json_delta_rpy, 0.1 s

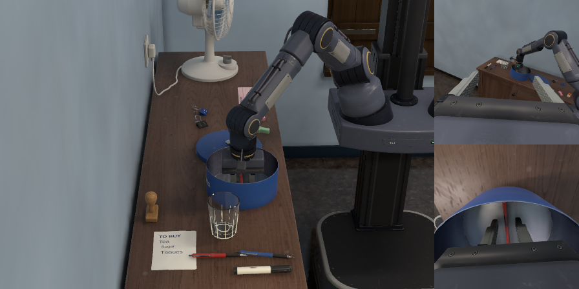R 449 -550 817, -7 0 -100, 0 -100 0, 34. L 403 55 1147, 32 -94 -13, -94 -34 9, 110. Camera 2080 -631 1925, -86 1 -51, 1 100 -1

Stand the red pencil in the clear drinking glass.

{"right": {"grip": 0.00}}
